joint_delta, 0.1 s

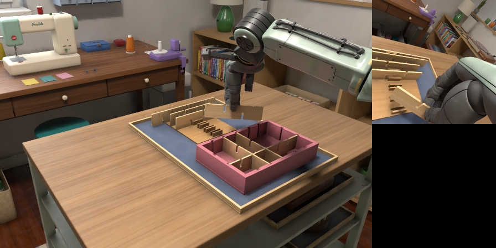R joints -5 13 89 -34 -78 57, 650 -51 976, 5 -5 -100, 62 -78 7, 0, tips 20 47 148, 32 64 149, 10 65 149, -14 51 68. Torso joints 836. Base. Camera 162 652 1330, 61 -65 -44, -72 -69 2

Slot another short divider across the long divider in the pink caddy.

R472495507445391637500t503527487i496487494m497487493r500500500 B500500500
